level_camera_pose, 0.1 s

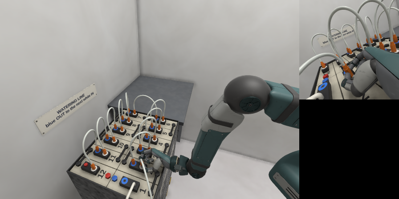R -46 580 368, -88 37 -29, -37 -17 91, 2, tips 18 35 107, 18 57 108, 7 45 63. Base. Camera 1479, 0 54 84, 100 1 0
R488645342412537471463483591002t500500500i500500500m500500500 B500500500

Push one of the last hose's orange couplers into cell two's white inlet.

R489646342413538470463488592000t504527481i507475481
